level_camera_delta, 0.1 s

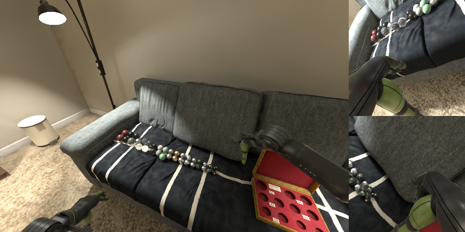R 319 464 385, 0 100 0, 8 0 100, 72, tips 15 -12 123, 15 105 124, 6 44 74, -10 40 66, -21 39 60. L -328 623 184, 0 100 0, -8 0 -100, 96, tips 15 12 123, 21 -106 124, 4 -106 125, -13 -107 122, -28 -104 102. Base. Head 5 33. Camera 757, 0 55 83, 100 0 0

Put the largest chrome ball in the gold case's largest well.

R500500500500500500499t500500500i500500500m500500501r500500500l500500500 L500500500 B526558515
